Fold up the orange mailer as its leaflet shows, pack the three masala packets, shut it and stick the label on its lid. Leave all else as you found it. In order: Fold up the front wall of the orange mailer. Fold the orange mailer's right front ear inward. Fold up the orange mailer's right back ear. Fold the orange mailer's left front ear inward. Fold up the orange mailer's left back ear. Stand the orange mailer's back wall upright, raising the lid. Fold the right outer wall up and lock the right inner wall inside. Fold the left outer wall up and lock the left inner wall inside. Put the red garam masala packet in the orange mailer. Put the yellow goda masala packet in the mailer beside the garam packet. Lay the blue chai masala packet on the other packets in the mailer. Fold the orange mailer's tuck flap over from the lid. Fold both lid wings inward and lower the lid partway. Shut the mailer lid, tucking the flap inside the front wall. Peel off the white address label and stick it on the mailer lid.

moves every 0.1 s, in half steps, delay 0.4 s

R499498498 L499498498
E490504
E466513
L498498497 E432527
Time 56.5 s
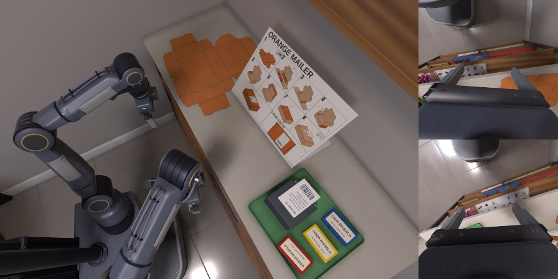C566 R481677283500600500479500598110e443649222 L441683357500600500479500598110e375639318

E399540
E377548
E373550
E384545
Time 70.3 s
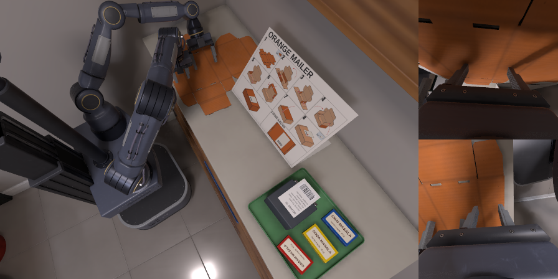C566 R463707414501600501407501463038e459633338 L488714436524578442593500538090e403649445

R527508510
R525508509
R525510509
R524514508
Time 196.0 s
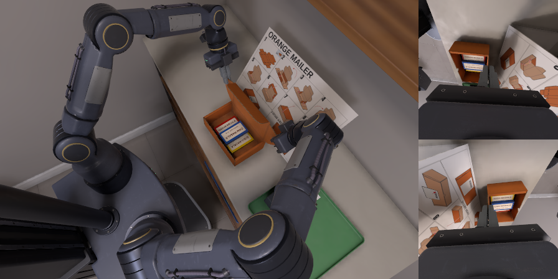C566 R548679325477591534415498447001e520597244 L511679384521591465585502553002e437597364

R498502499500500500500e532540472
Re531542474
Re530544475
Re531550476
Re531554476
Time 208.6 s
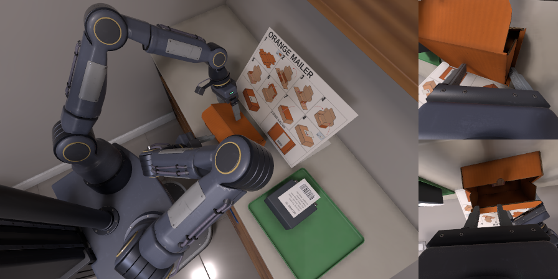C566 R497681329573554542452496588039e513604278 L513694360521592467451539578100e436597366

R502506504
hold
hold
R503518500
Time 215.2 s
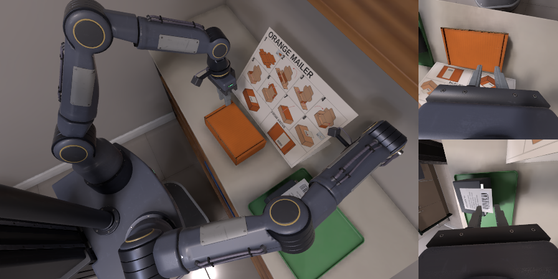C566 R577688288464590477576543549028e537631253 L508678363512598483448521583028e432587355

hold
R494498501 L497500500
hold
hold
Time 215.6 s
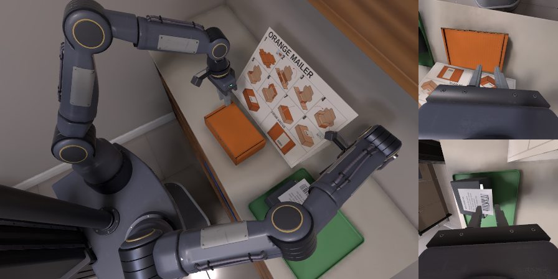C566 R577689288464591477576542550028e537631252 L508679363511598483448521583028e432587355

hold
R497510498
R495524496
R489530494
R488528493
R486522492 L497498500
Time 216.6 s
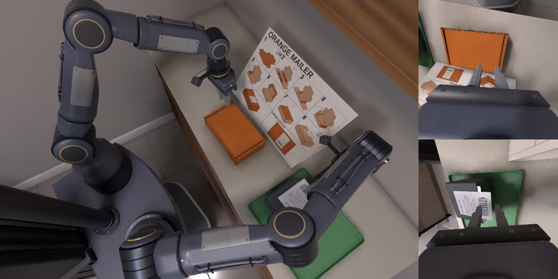C566 R575696287464591477576543550028e537631249 L508679363511598483448521583028e432587356

R489476494
R491472495
R491472495
R492482497
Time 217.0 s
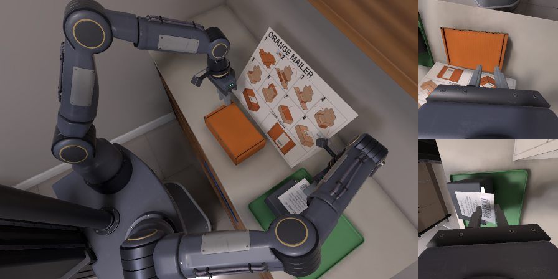C566 R573695285465591477576542550029e537629245 L508679363511598483448521583028e432587356

hold
hold
R497498500500500500471
hold
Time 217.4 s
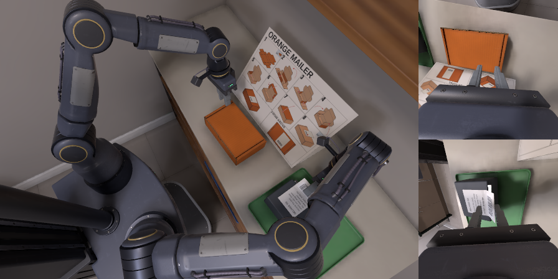C566 R571690284465591477576542550028e536625244 L508679363511598483448521583028e432587356

hold
hold
hold
hold
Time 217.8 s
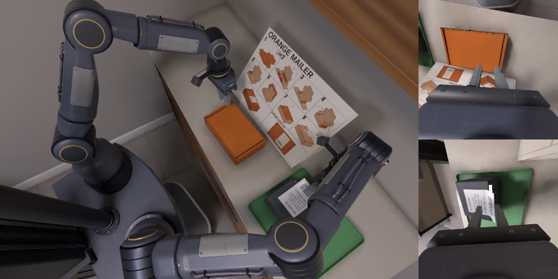C566 R571690284464591477576542550026e536625244 L508679363511598483448521583028e432587356

hold
hold
R489484494
R482470488
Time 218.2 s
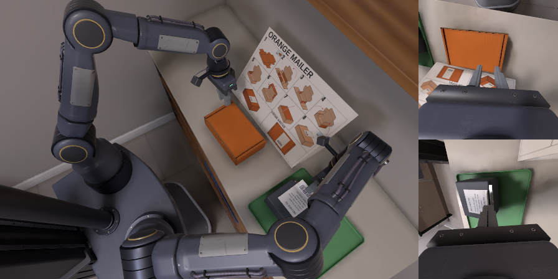C566 R571690284465591477576542550000e536625244 L508679363511598483448521583028e432587356

R475458483
R474454484
R472450483
R471444482
R474434484
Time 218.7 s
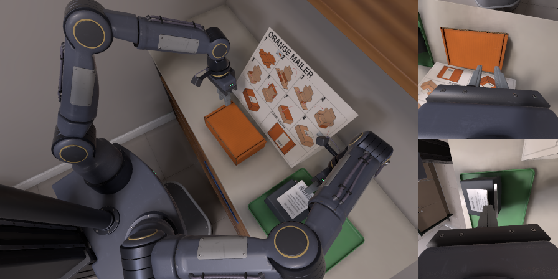C566 R568685282465591477576542550000e534621240 L508679363511598483448521583028e432587356

R475432493500496500500e474454500
R458450510495476496500
R439472525492458491500
R430492536490446490500
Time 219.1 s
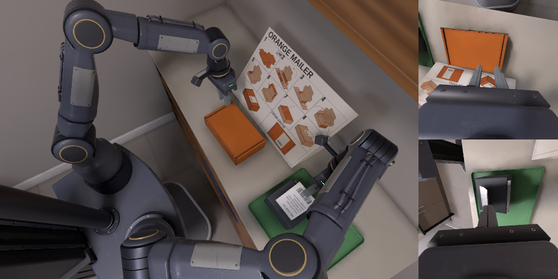C566 R563673279465591477576542550000e530612235 L508679363511598483448521583028e432587356

R429500538489444488500
R429504538489444488500e473468537
R429504538487442490500
R430502539489444491500
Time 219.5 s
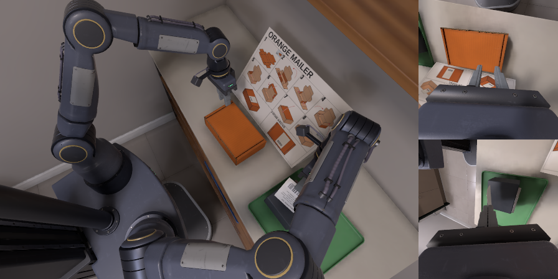C566 R552666283477591465562541566000e524602238 L508679363511598483448521583028e432587356

R432502541490444490500
R438504540489444488500
R443504539487444490500
R449504541487444490500e473486553
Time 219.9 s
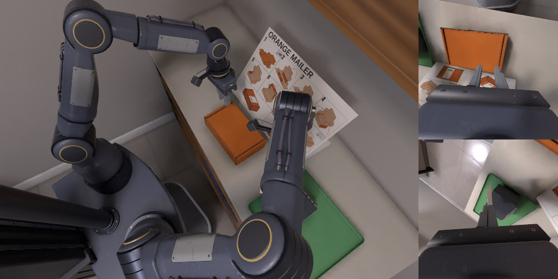C566 R538667292502588452533544583000e519596246 L508679363511598483448521583028e432587356

R455502541487444490500e473488550
R458502540487444490500e478496547
R465504538487444490500e485504542
R472504539487444487500e486504540
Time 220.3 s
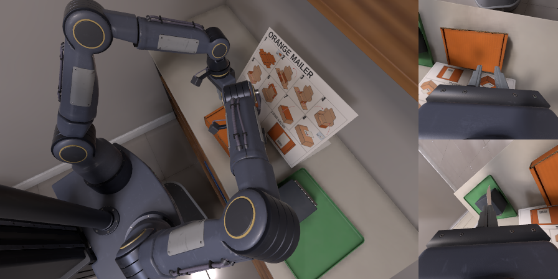C566 R526669301530582451501551586000e514593256 L508679363511598483448521583028e432587356

R476504540487444487500e476494537
R482502539486446489500e468486531
R485502539486446489500
R489504537486446489500
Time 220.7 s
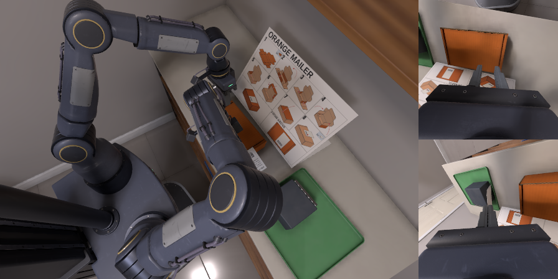C566 R518669309555574462471560574000e510593265 L508679363511598483448521583028e432587356

R493504538484444488500
R496504537486444486500
R497504539486444486500
R499504537484446488500e504502498
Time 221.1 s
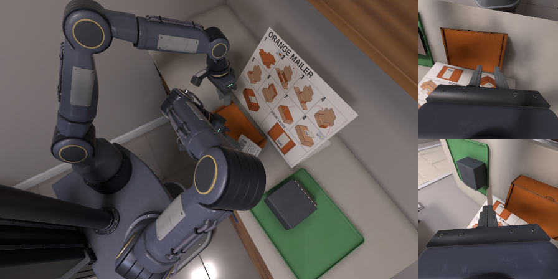C566 R515670318573565481450570551000e505591271 L507679363511598483448521583028e432587356

R499504537484444488500e508504493
R497506536486444486500
R496506537486444486500
R496508537484446488500
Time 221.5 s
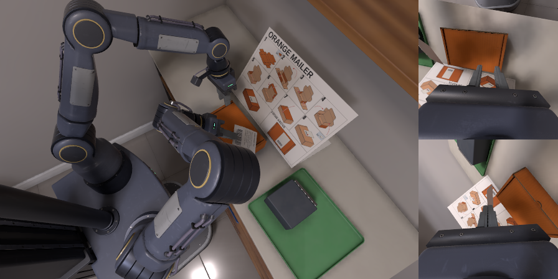C566 R515671327582557506443580519000e503591272 L507679363511598483448521583028e432587356

R495514535486448489500
R496526525491460493500
R497534513494478495500
R496526505497490498500
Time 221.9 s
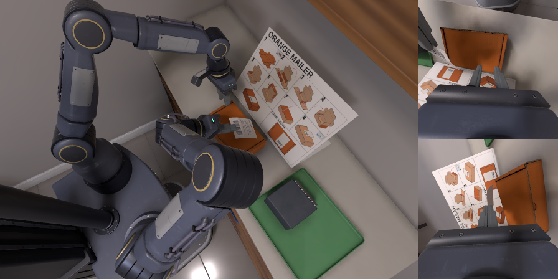C566 R514673335579551534450586487000e505591270 L508679363511598483448521583028e432587356

hold
hold
hold
hold
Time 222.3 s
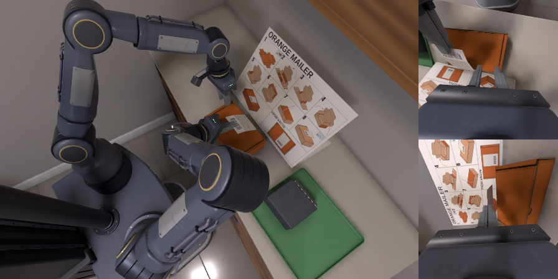C566 R514679339573550546458587473000e507594271 L508679363511598483448521583028e432587356

hold
R501498498
hold
R501500498
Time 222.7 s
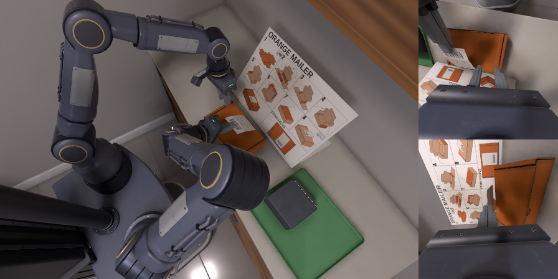C566 R514679339573550547458587473000e507594271 L508679363511598483448521583028e432587356

hold
hold
R498498499
R498504499 L509504492503500502500
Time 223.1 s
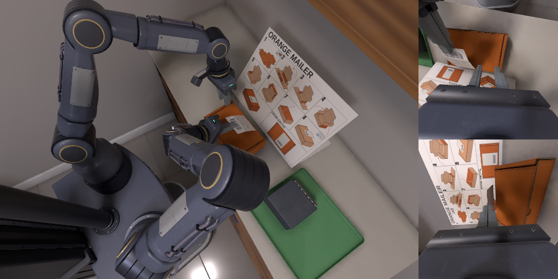C566 R514679339573550546458587473000e507594271 L508679363511598483448521583028e432587356

R501512498 L527510478506500505500
R501518496501500498500 L542516467509500507500
R497518495502500497500 L548520462512498507500
R491520493504500495500 L551520459514498508500
R486522492506500492500 L551520459514500508500
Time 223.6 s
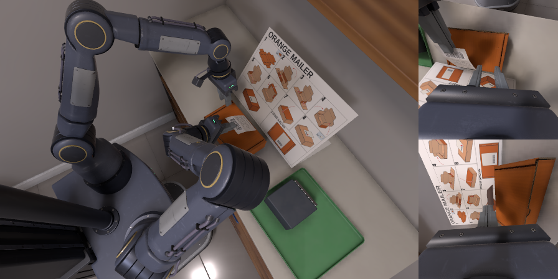C566 R514681339573550546458587473000e508595272 L510680361510598485448518583028e435589354

R483526489506500489500 L547524463512500507500
R485528490506500489500e502540545 L541528468511500506500
R486528492505500491500e504542544 L530532478508500503500
R488528493506500492500 L516540487
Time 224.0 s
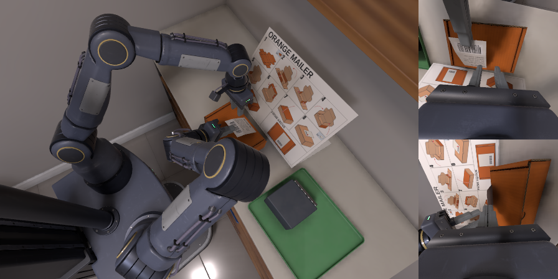C566 R513685338575546548461589476000e508599278 L521684353503600494446507584028e448594346

R491524495506500492500 L502542497502500501500
R492524497505500491500 L497542500
R495518496 L498536499
R497508498502500497500 L498528499
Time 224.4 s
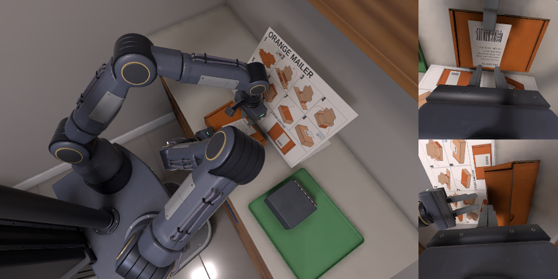C566 R511691336578539550467592479000e508607287 L528692348500600499446500584028e457601341

R498496499501500498514 L497516500
R498490499 L497506500
R498490499
R497494498
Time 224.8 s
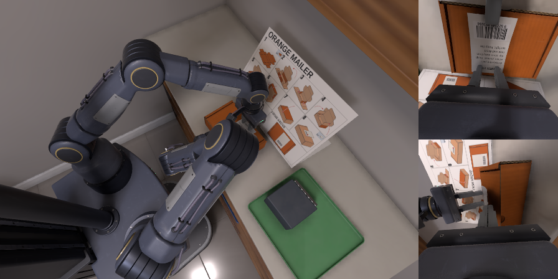C566 R510695336579534551471594482000e507613293 L528700348499600500446500584028e459604341

R489494488
R476492476
R462492467 L499506502501500498500
R459498465e467494522
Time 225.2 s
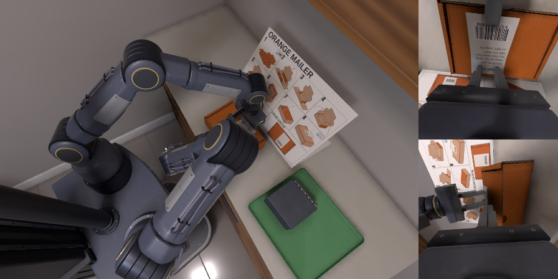C566 R510694336579534551472594482012e507611292 L528700348499600500446500584028e459604341

R464514474500500500496e453500537
R475534490e451516545
R488544503500502500495e465530544
R497542510e475528534
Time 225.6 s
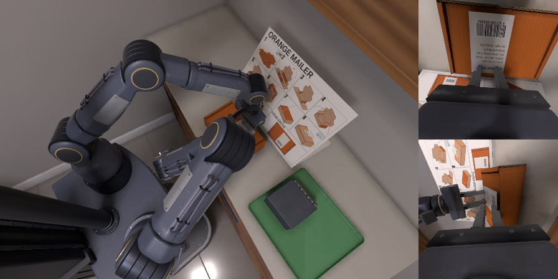C566 R504693330579534551471594482014e503611295 L528700348500600500446500584028e459604341

R506532512e481514521
R513522513e484502510
R514510511e494496501 L491506495
Re500496497 L480506489
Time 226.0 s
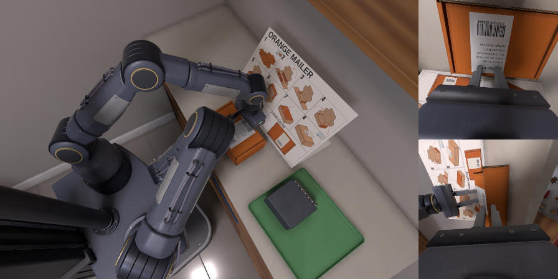C566 R501701330580534550472594482008e495616303 L528700348500600500446500584028e459604341

L467506481
L457508474
L451508469
L448508466
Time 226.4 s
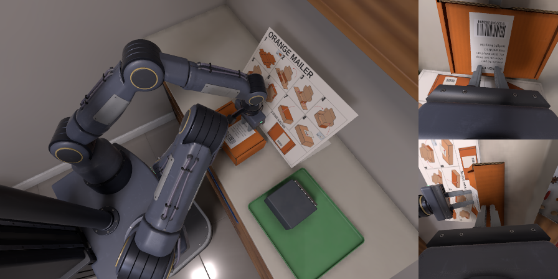C566 R503704332580534550472594482008e493616305 L527700348501600500446500584028e458603341

L449508467
L449508465
L452508467
L456506472
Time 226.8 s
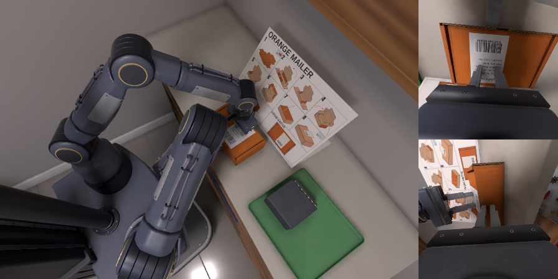C566 R503704332580534550471594482008e493616305 L519700343502600501446500584028e454597339

L466506478
L480506487
hold
hold
